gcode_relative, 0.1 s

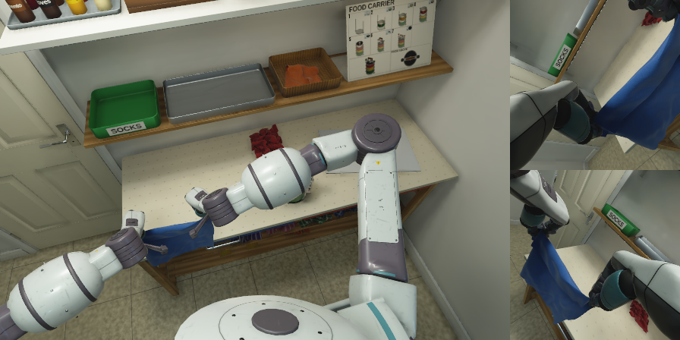R 558 90 1118, 8 -1 -100, 90 42 7, 0, tips 18 47 155, 27 59 153, 6 60 153. L 555 335 1092, 12 37 -92, -99 11 -8, 0, tips 22 -46 154, 32 -63 155, 6 -59 153. Base. Camera 49 21 2036, 56 -14 -81, -27 -96 -2

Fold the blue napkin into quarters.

T1 G91 G1 X-0.4 Y0.4 Z-5.7 A0.5 B0.1 C0.0 S0.6
T2 G91 G1 X0.3 Y-0.2 Z-8.6
